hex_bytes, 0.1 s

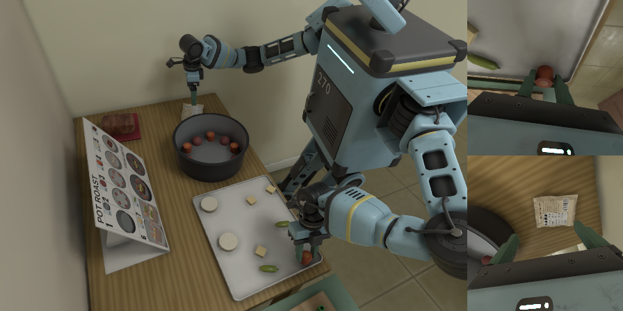R -119 679 989, 0 100 0, -19 0 98, 110. L 281 779 346, 9 93 -35, 97 0 25, 37. Base. Camera 808, 6 72 69, 100 -8 0

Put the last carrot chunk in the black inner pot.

8008008008008008000008027FE804800800800B54800800800
